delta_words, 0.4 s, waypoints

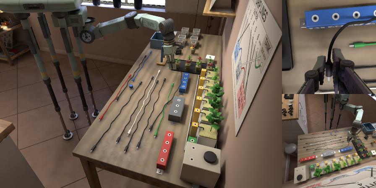R 189 629 1051, 21 97 -8, -39 1 -92, 11. Base. Camera 724, -1 63 78, 100 1 0

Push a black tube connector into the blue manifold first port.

R right 3 up 5 near 12 tipnear 3 ccw 31 tipright 18 close 11
